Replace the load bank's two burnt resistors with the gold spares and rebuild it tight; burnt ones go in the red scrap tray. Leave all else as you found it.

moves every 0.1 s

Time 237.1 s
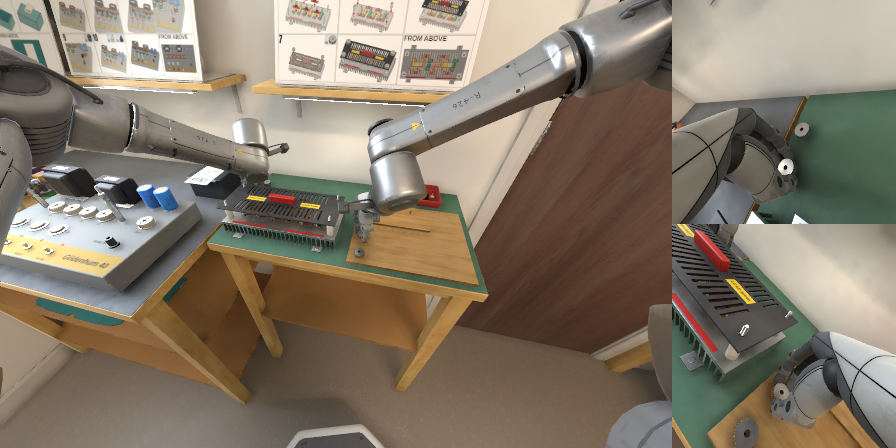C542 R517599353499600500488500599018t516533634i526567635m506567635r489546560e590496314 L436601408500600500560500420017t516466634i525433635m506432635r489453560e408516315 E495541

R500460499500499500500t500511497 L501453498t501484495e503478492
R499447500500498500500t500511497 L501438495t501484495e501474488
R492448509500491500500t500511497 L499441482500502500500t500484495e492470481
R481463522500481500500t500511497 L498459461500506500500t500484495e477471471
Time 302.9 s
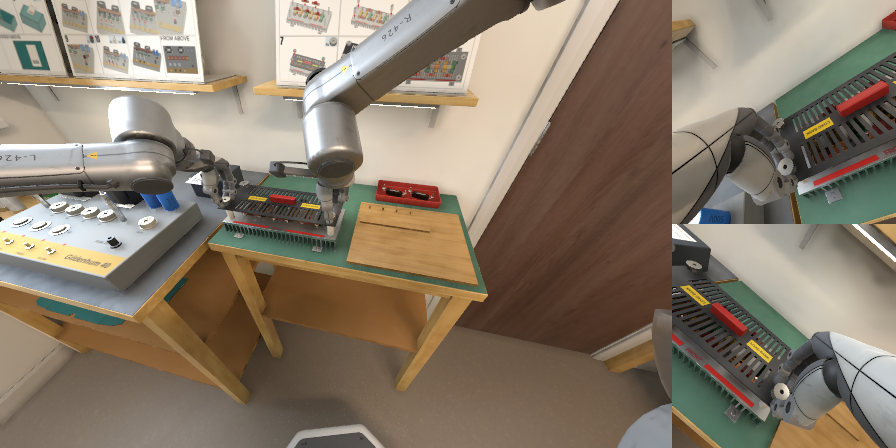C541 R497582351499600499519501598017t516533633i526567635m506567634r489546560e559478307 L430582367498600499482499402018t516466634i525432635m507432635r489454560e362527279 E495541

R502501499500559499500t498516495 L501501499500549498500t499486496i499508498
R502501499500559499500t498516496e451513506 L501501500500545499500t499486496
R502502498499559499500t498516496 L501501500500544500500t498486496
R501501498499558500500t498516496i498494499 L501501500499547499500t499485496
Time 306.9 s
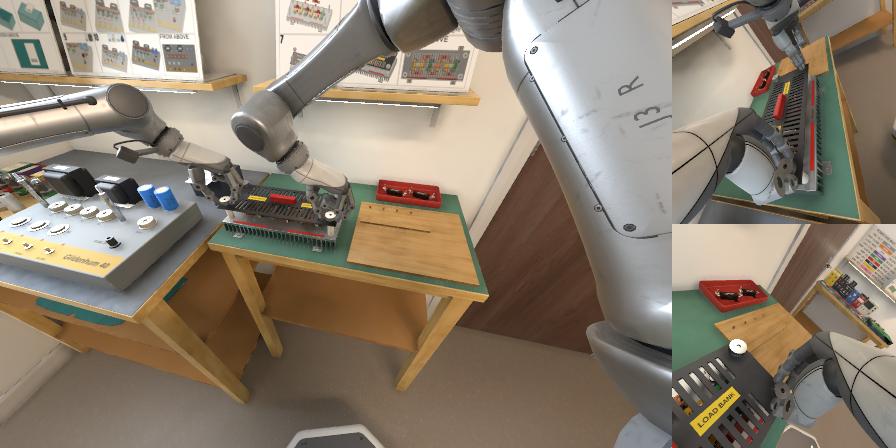C542 R497582351500600500600500502018t516534634i527568636m507570634r489546560e536489313 L430582366501600501404501471019t516467634i526431635m507431635r489453560e364530284 E495541

R501497498500456500500t500499500 L501497498499461500500m500499500e493483481
R501497497500443500500t500499500i499501500m500501500 L501497497500454500500t500501500i500499500m500499500
R502497498500441500500t500497500i500502500m500503500e533482491 L502497497501455500500t500503500i500497500m500497500
R502499499500441501500 L503499499501456500500m500497500
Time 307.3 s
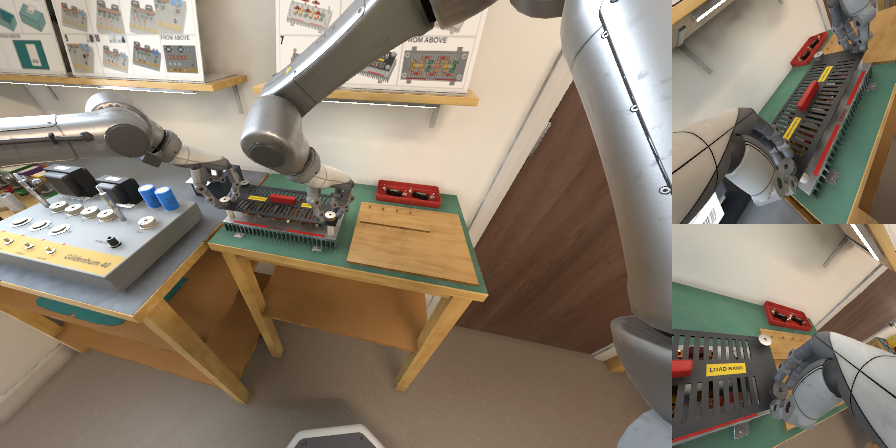C541 R497582351500600500574500567023t515532634i527572636m507572634r489545560e545482310 L429582367499600500436499424024t515468634i526429636m507429635r489453560e362523277 E495541

R501499500500441501500i500501499m500501500 L503500499501454500500t500501500i500499500
R501500499500441501500t500499500i500502499m500499500r500499503e554500500 L502500499500450500500t500501500r500502504
R502499499501441501500t500499500i499501500m500499501r500499506 L502499500500445500500t500501500r500501506
R502499499501442501500m500500501r500499506 L503499500501442500500t500502500r500501506
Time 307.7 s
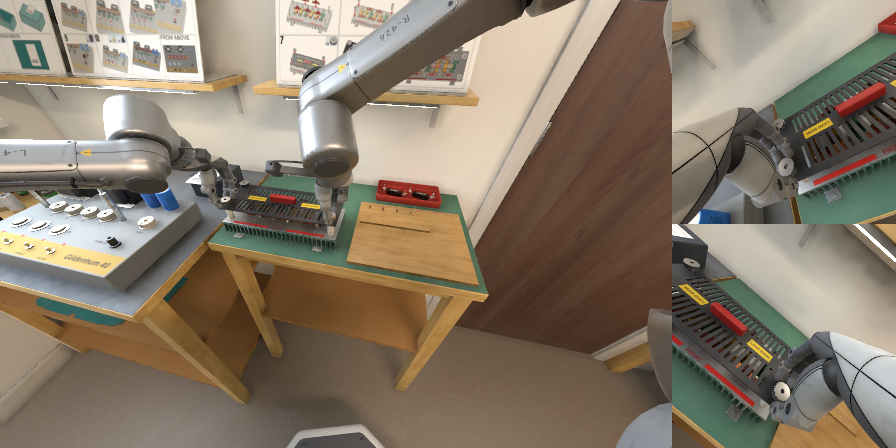C541 R497582351500600499501501600027t515530634i526573635m507572635r489544563e567481309 L430582367500600499500499400027t515470634i526427636m507426636r489455564e364523280 E495541

R502500499500443501500t500501501r500499508e563526509 L503500500501441501500t500499501i499502500m500502500r500502507e531495541
R502502500500448501500t501503500i500496500m500496500 L502501500500441502500t501497501i499506500m500505500
R502501500501456501500t501504500i500495500m500495500 L501501500499444502500t501496500m500505500
R502500500501473502500t501505500i500494500m500499500 L501500499500464502500t501494500i500503500m500506500e530495528
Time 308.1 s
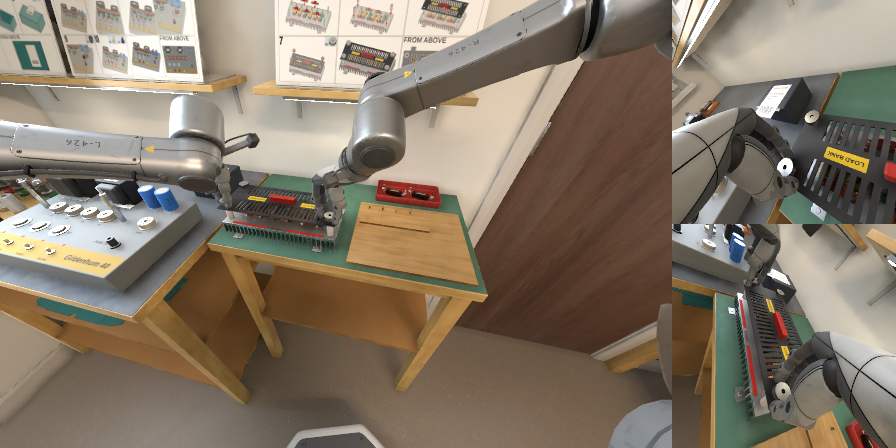C541 R497583350501600499435501576022t515532634i526570636m507570635r489543571e588493312 L430583367501600500573499431022t515468635i525431636m507430636r489457571e376521295 E495541

Ri500499500m500501500 L500499498500485502500t501495500i500499500m500500499
R500498498500498501500t500503499i499497499m500498499 Lt500497499i500503499m500503498
Rt501509497i499494498m500494498r500500498 Lt501491497i499507498m500507497r500499498
R500500499t501513496i498491497m500491497r500500497 Lt501489496i499509497r500500497
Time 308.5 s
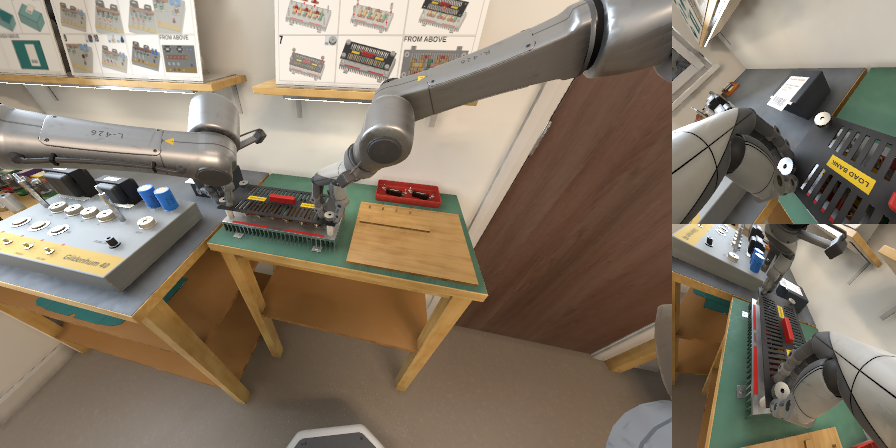C541 R497582351500600500428500569020t516533634i526569636m507570635r489543571e592496313 L430582367500600500581501441019t516466634i526432636m507431635r489457571e380519298 E495541

Rt501510497i499493498m500494498r500500497 L501499499t501487496i499509497m499507498r500500497
R500499498500503500500t501511497i499493498m500494498r500500497 L501498498500503500500t501489496i499507498m499505498r500500497
R500500498500517500500t501511497r500500497 L501499498500523500500t501489497r500500497
R499499497500533500500t501512497r500500497e461468491 L500499498500544499500t501490497m500505498r500500497
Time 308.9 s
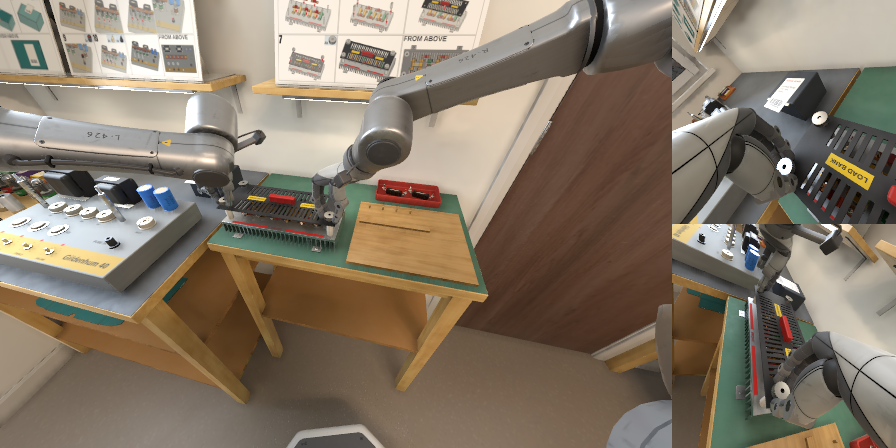C542 R497583350500600499434500575018t516534634i526569635m507569635r489544567e589493312 L430583366499600500573501432018t516466634i526433635m506431635r489456566e377520295 E495541

R498499497500546499500t501513496i498492498m499494498r500500497 L499499498500556499500t500490497r500499497
R498499498500553499500t501514496i498491498m499492498r500501497e436471492 L499499498500559499500t501488497i498508498m500506498r500499497e467508461
R499499499501557499500t501514496m500491497r500501497 L500499498500559499500t501486496i498509497m500507498r500499497
R500499499501558499500t501514495 L500499498500557499500t501484495i498509497
